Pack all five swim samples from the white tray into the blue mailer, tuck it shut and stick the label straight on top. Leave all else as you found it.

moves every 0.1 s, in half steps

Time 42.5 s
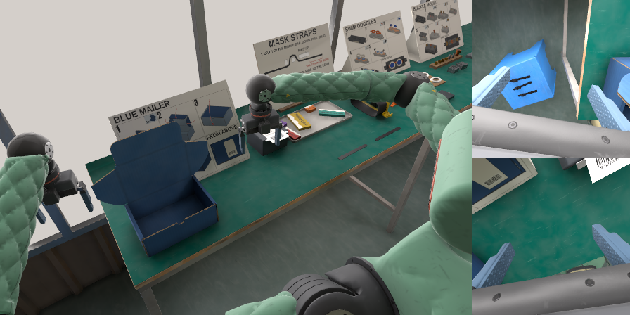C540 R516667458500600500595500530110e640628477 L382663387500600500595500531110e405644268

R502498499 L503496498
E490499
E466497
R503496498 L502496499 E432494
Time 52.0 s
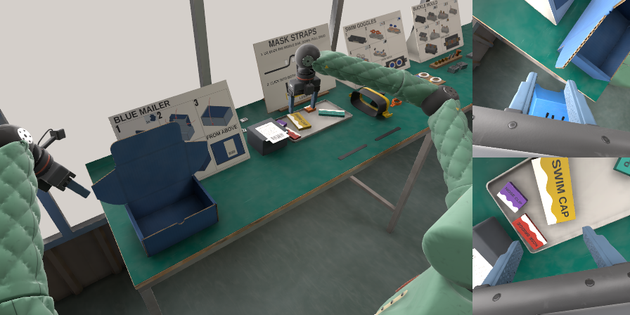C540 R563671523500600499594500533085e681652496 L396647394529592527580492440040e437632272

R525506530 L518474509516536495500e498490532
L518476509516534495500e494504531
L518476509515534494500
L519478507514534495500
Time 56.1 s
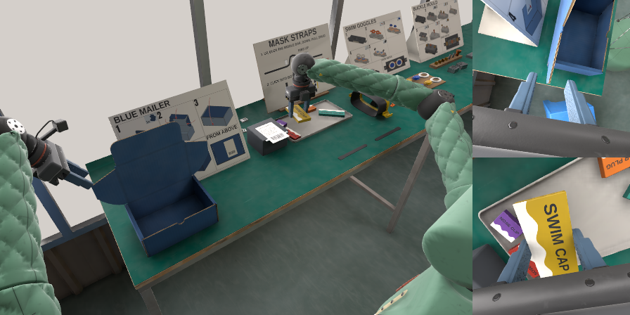C540 R559680529500600500594500533057e679656497 L401641397543586528553500415040e437631276

R455422427500496500500
R451436416500496500500
R449444412500496500500e449454494
R450450408499496502500e451440488
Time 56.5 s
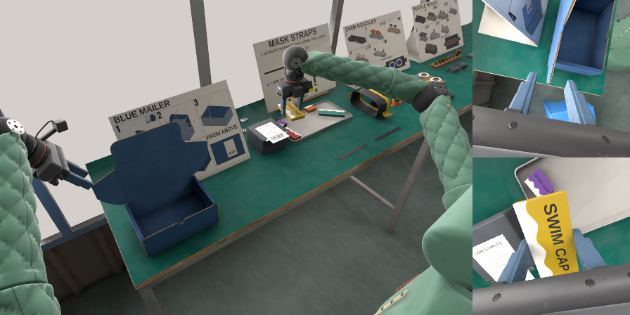C540 R548667512500600500593500536057e670647496 L401641397544586528553500415040e437631276

R449454402499496502500e449448488
R447460401500494500500e441466492
R448468404e436474494
R446474400499496502500e434478494
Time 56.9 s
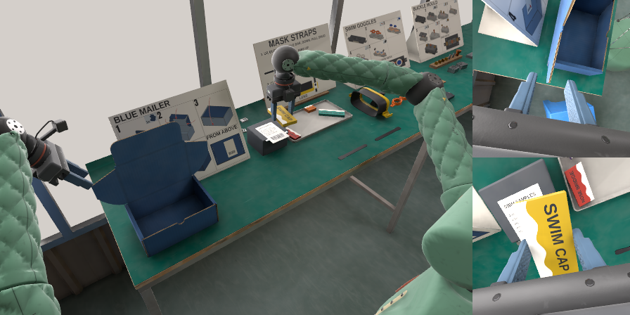C540 R537660492500600501592499539057e661637494 L401641397543586528553500415040e437631277

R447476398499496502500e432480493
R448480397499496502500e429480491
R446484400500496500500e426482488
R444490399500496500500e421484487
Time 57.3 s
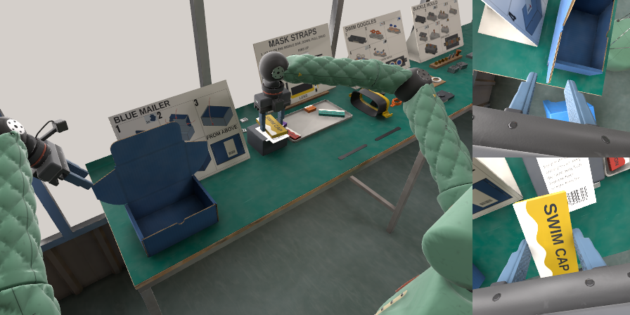C540 R525657470500600501591500542057e648631491 L401641397543586528553500415040e437631277

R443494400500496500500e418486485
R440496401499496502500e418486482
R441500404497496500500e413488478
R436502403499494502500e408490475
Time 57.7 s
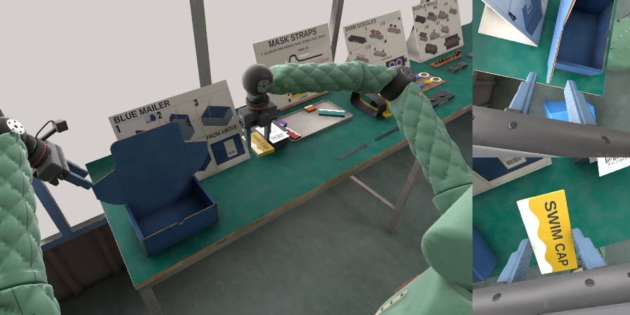C540 R512657450500600500590500544047e633627487 L401641397543586528553500415040e437631277

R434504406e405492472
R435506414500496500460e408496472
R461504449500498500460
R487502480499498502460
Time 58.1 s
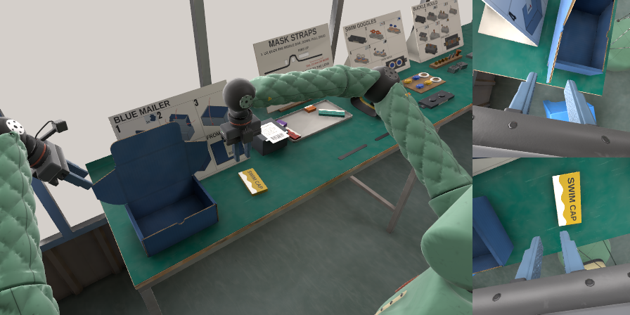C540 R501658436501600501589499546015e617624481 L400641397544586528553500415040e437631277

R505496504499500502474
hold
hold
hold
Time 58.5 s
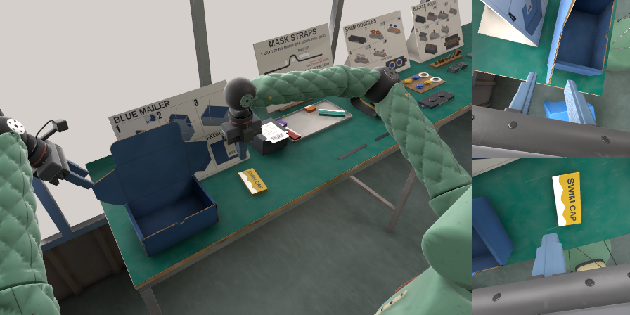C540 R501658436500600500588500547000e617624482 L401641397543586528553500415040e437631277

R508512506500502500540 L503496500
R516528512500504500540
R523546520500504500540
R524558524500506500540
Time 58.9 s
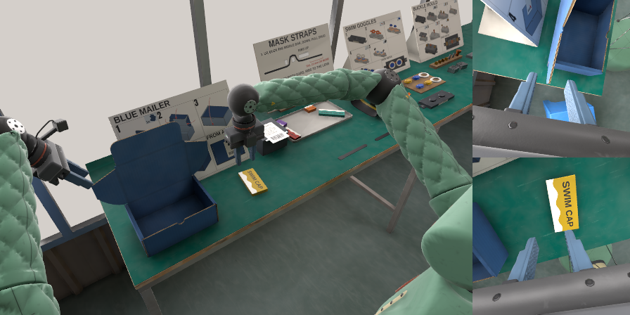C540 R504666439500600500590500544049e620628484 L401640397543586528553500415040e437631277

R525564527500506500538
R526566525500506500500e521538522
R524568521e518536519
R519564515502504501500
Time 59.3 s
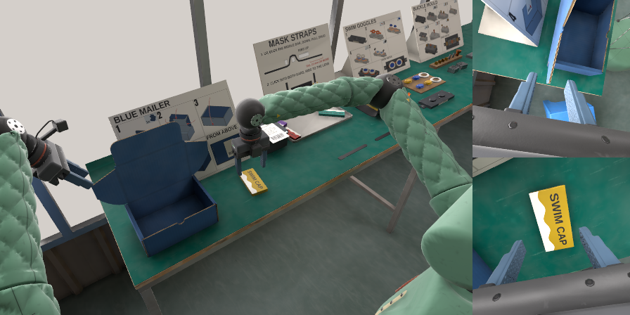C540 R508680444500600500591500541076e625634489 L401641397543586528553500416040e437631277

R511564506
R505560504
R503550500
R501540498
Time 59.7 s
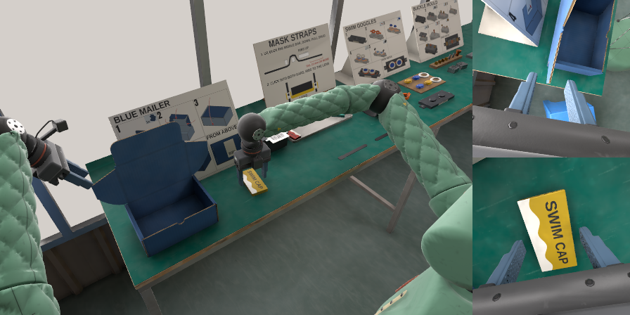C540 R509692445500600501592500540076e626641491 L401641397543586528553500415040e437631277

R503522500
R503506500
hold
R501498498499500502460
R503498500499500502460
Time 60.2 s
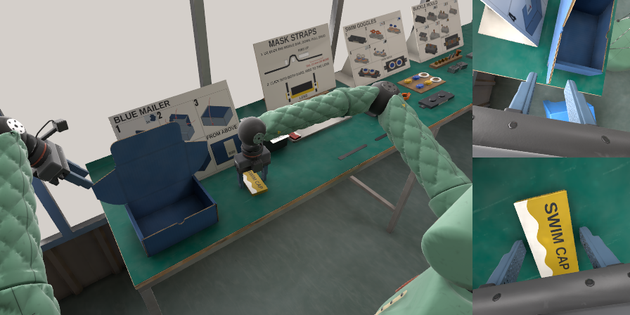C540 R509694445500600500592500540076e626643492 L401641397543586528553500415040e437631277

R503498500500500500460
R503496500500500500460
R501496498500500500490
R503496500500500500490
R503498500500500500490
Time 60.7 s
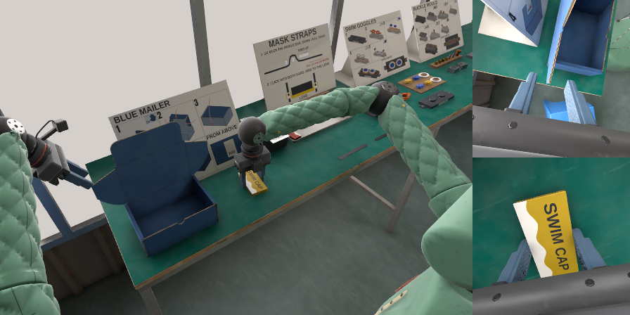C540 R509694445500600500592500540057e626643492 L401641397543586528553500415040e437631277

hold
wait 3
R503480500e491492495
R500460497
R488436486
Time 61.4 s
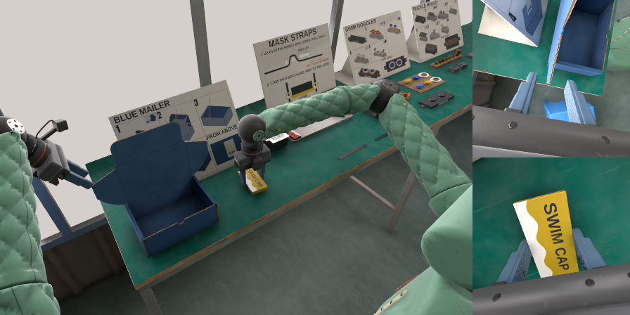C540 R509691444500600500592500540057e626640491 L401641397543586528553500415040e437631277

R474426472
R456424459500498500500
R445428447500494500500e424464461
R438436439500494500500e417466456
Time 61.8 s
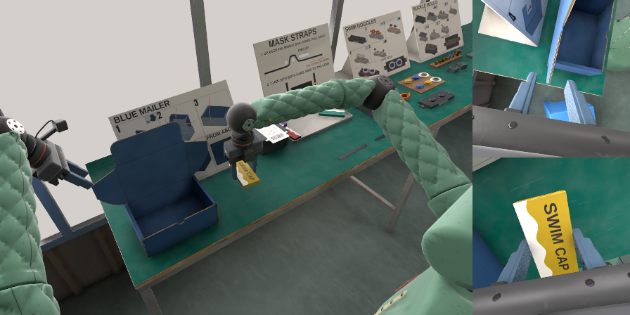C540 R500676437500600500591500542057e616633485 L401641397543586528553500415040e437631277

R436442435500494500500e417470454
R435450434502494501500
R431456432502492501500
R426470433499492502500
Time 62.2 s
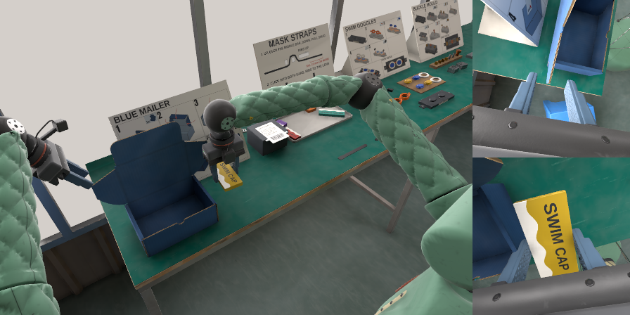C540 R486666423501600501589499546057e600626475 L401641397543586528553500415040e437631277

R417480434499494502500
R414490441499494502500e404502438
R412496444502494501500
R411502452502494501500
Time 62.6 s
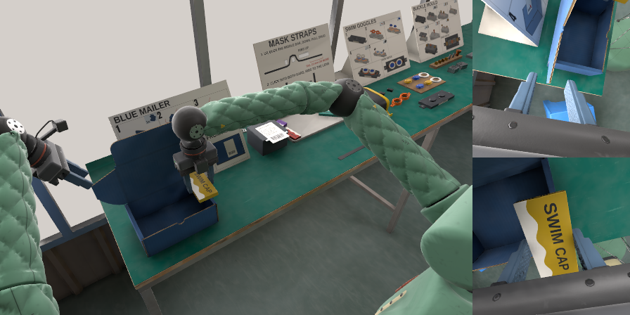C540 R468664410501600500587499550057e582625463 L401641397543586528553500415040e437631277

R406506455500494503500
R405508462500494503500
R404508464
R419508470
